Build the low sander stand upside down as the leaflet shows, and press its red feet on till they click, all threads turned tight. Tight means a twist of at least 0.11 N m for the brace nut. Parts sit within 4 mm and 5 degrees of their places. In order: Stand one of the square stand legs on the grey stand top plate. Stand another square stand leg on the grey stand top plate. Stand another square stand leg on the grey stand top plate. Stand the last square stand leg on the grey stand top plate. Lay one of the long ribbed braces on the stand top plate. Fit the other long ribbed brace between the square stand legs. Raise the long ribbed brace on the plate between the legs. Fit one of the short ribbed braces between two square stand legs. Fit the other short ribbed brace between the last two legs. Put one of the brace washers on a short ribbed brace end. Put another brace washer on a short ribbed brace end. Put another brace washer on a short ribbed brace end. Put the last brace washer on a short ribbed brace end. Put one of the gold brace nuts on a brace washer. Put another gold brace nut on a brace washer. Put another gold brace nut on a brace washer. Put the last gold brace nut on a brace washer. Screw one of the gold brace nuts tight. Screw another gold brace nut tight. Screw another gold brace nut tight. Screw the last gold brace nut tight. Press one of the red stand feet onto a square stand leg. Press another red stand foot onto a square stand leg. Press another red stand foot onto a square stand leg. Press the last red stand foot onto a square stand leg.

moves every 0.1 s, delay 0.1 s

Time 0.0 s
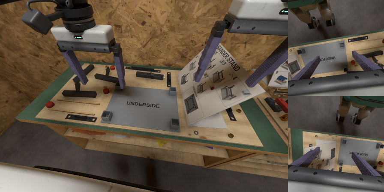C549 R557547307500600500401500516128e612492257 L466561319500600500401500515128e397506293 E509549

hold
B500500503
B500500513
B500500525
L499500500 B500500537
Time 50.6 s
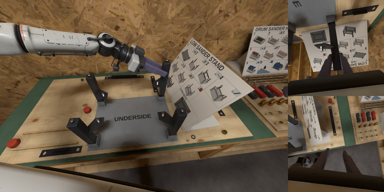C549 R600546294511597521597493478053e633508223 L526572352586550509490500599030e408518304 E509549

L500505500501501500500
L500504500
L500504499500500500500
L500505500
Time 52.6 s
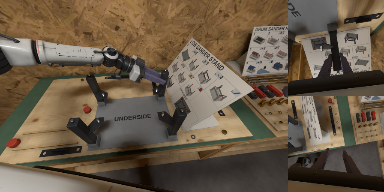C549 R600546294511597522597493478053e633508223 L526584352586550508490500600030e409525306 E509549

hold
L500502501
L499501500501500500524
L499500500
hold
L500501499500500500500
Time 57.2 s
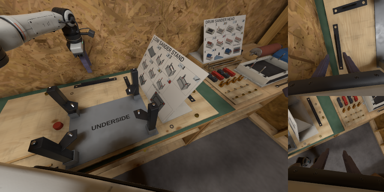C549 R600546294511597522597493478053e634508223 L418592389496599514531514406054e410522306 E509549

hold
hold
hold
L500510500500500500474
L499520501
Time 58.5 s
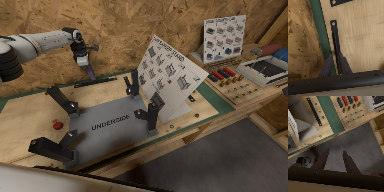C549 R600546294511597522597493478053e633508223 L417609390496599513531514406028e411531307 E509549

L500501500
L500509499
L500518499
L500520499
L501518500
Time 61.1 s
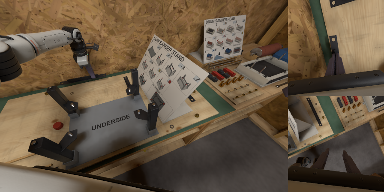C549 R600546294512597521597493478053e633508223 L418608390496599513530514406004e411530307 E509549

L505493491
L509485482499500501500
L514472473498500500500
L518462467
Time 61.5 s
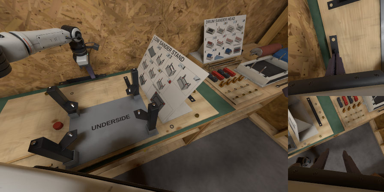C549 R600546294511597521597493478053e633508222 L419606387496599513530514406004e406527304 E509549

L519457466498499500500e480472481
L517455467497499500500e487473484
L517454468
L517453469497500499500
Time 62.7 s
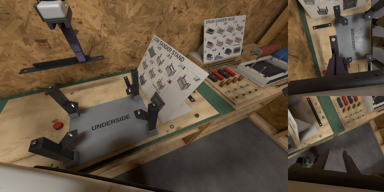C549 R600546294512597521597493478053e633508223 L443550342498600505534506406004e393500287 E509549

L515532471496499499500
L509548483e492515501
L505555491e493516502
L503554494498500500500e495517504
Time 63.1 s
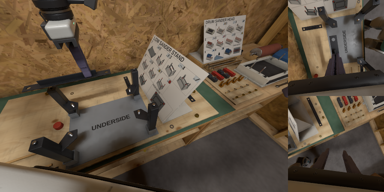C549 R600546294511597521597493478053e633508223 L450562330499600502535502406004e390503286 E509549

L502545497e497517506
L501533499e498511504
L500517499
hold
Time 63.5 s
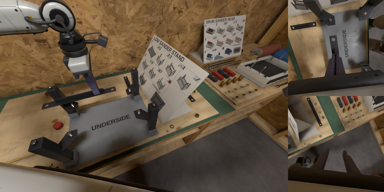C549 R600546294511597521597493478053e633508223 L451582328500600500535500406004e388510287 E509549

L500499500
hold
hold
L501500500500499500500
L503502501
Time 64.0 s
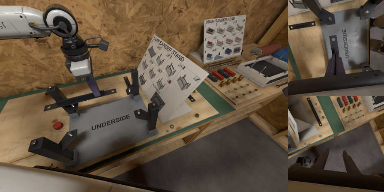C549 R600546294511597521597493478053e633508223 L450583328499600500535500406004e388510287 E509549

L504503501
L503503501499500501500
L502504501
L500505500
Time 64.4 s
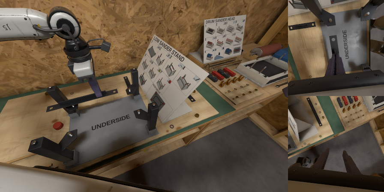C549 R600546294511597521597493478053e633508223 L452585328500600500536500407004e389511289 E509549

L499505500
L500504500
L500506500
L500507500
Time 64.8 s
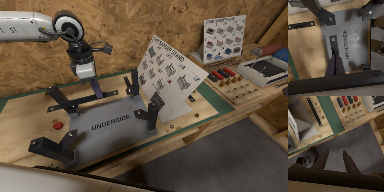C549 R600546294511597522597493478053e633508223 L452587329498600499536500407004e390511290 E509549

L500508500501500498500
L500508500
L500508500
hold
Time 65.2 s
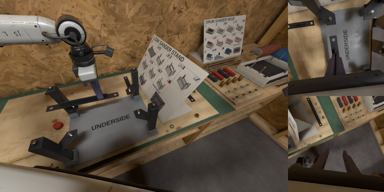C549 R600546294511597522597493478053e633508223 L452589329498600499537500407004e390512290 E509549

hold
L500502500
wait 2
L500501500500500499500
L500500500500500500519
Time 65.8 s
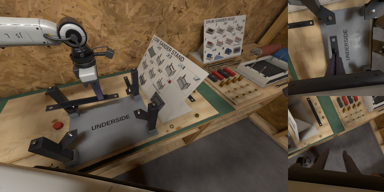C549 R600546294511597522597493478053e633508223 L452590329498600499537500407004e390512291 E509549

L500499501
hold
hold
R500500501500500500474 L500499499
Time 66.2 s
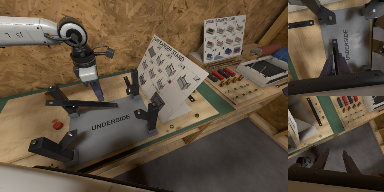C549 R600546294511597521597493478053e633508223 L452590329497600499537500407023e390512291 E509549

R495499512501498501500 L500490499500500499500
R488497527502495501500 L499478499501500498500
R483498540503492502500 L490470496503500499500
R479500548504491502500 L478466491506499500500e479494474
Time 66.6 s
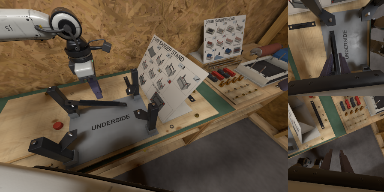C549 R596545302509597524598495483027e632505226 L451583328499600500537501407023e389511289 E509549

R478502552504490502500 L472465487508497501500e474496467
R477505553504490502500 L471466486509496501500
R477509553505491502500e484492532 L471466488510496501500
R478512552505491502500e483495531 L471466488510497501500
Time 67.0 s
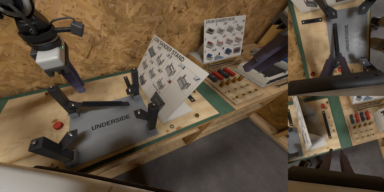C549 R587547325502596529600499497027e626499241 L439568323498599514541513410023e379510276 E509549

R479514551506491502500 L476470489507498501500
R479517551506491502500 L482477492504498501500
R480521550505492501500 L490488495
R480525548505492501500 L496496498
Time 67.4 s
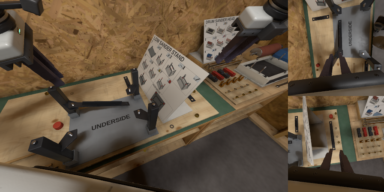C549 R577554347495593535599501511027e618499256 L430556319497597524544523413023e372514265 E509549

R481529545506492502500
R483533542506492501500
R485538538506493501500
R486542535505493501500
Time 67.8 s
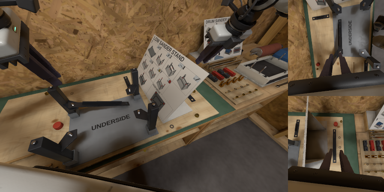C549 R569568367489591540597501523027e609506270 L429555318497597524544523413023e371514265 E509549

R488546529505494501500e487524520
R490549524505495500500
R494552518504495500500
R496554513503496501500
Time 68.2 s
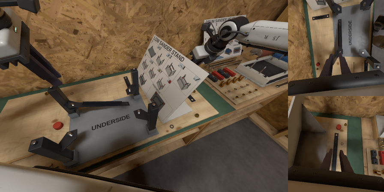C549 R564589379485588545595501532027e603517279 L429555318497597524544523413023e371514265 E509549

R498547508503497500500
R499536503502498500500
R500519501
R500506500
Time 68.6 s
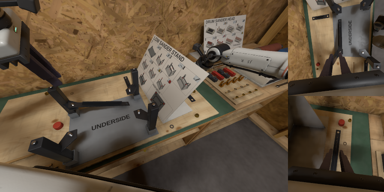C549 R563608381482587546593500536027e601529282 L429555318497597524544523413023e371514265 E509549

hold
hold
hold
hold
R501510500
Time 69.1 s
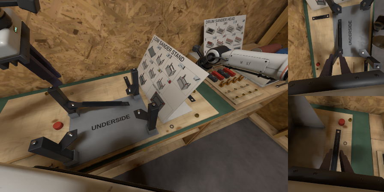C549 R563608381482587547593500536027e601530282 L429555318497597524544523413023e371514265 E509549

R502519500
R501521500
R500518500
R500513500
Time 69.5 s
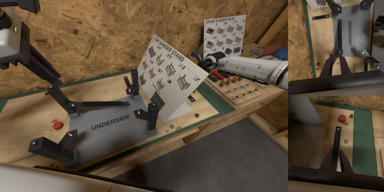C549 R563615381482587546593500536027e600534283 L429555318497597524544523413023e371514265 E509549

R500509500
hold
R500501500
hold
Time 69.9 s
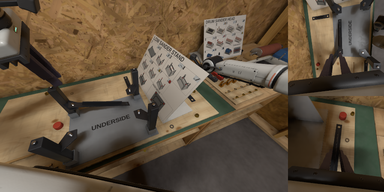C549 R563619381482587546593500536027e600536283 L429555318497597524544523413023e371514265 E509549

R500500500501500500472
hold
R500500500500500500500
hold
hold
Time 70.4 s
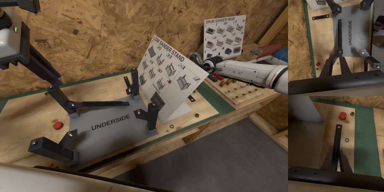C549 R563619381482586547593500536013e600536283 L429555318497597524544523413023e371514265 E509549

hold
R500496500
R500490500
R500479501
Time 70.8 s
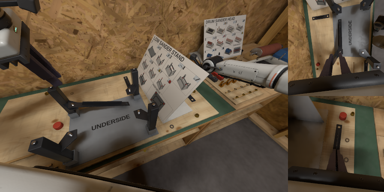C549 R563618381482587547593500536003e600536283 L429555318497597524544523413023e371514264 E509549

R500470500
R500472500
R500485500
hold
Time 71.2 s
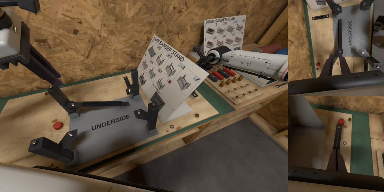C549 R563607382482586547593500535003e602530282 L429555318497597524544523413023e371514265 E509549

hold
hold
hold
R500482499500499500500e501488499
R499464498500498499500
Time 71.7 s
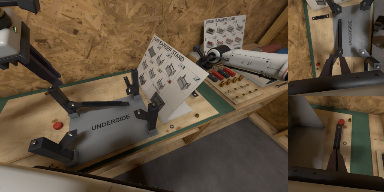C549 R563607381482587547593500536003e602530282 L429555318497597524544523413023e371514265 E509549

R498449497500497499500
R496444494499496500500
R495440492499495500500
R493440490499494499500
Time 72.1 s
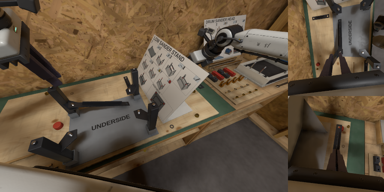C549 R562591380481587546592499539003e603520280 L429555318497597524544523413023e371514265 E509549

R491441487499494499500
R489442484499493500500
R488444481500493500500
R487445479500492499500e496474492
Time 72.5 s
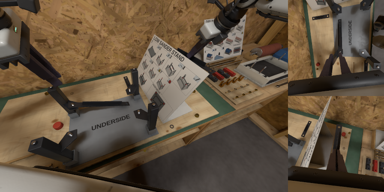C549 R558561374477588542587499549003e603509277 L429555318497597523544523413023e371514265 E509549

R484447476499491499500e493474492
R481448474499491500500
R480451471499490500500
R479453468499489500500
